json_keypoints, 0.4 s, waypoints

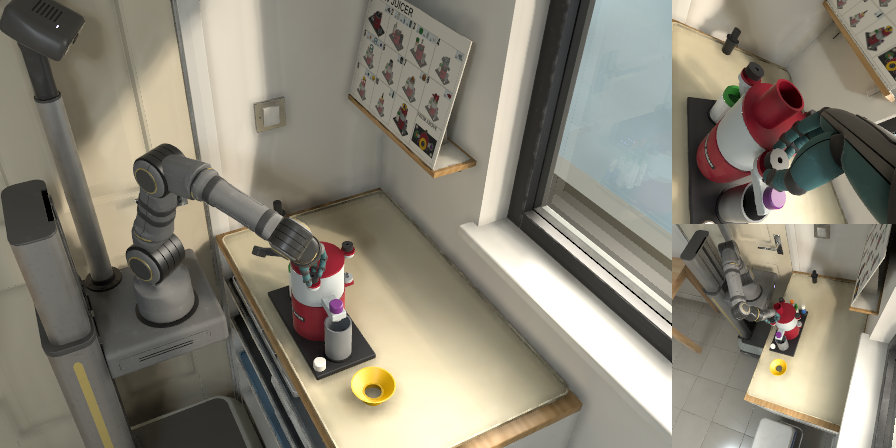R 335 -249 234, 0 0 -100, 76 64 0, 20, tips 12 22 104, 18 55 105, 4 55 105. Base. Camera -64 -1180 1177, 34 70 -62, 90 -44 0
{"arm": {"points": [334.7, -248.6, 354.4, 319.0, -261.6, 234.4, 350.0, -235.6, 234.4], "thumb": [11.9, 22.4, 104.3], "index": [17.8, 55.3, 105.3], "middle": [3.6, 55.5, 104.9]}, "base": [0.0, 0.0, 0.000]}

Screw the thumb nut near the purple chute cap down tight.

{"arm": {"points": [335.5, -246.8, 354.3, 323.7, -242.7, 234.4, 346.7, -250.0, 234.3], "thumb": [14.8, 35.5, 101.3], "index": [17.8, 46.1, 103.3], "middle": [3.6, 51.3, 103.9]}, "base": [-0.1, 0.1, 0.000]}
